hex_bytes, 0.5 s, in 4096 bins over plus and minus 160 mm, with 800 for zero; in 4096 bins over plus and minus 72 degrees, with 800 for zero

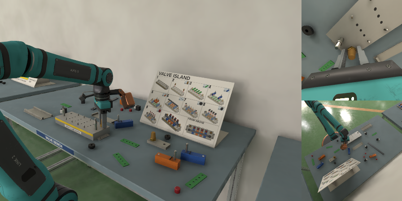R -210 419 915, 0 100 0, -47 0 88, 33. Camera 469, 1 31 95, 100 -4 0

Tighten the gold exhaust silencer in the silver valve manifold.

7FB7FD7FC7FF7FC157B28
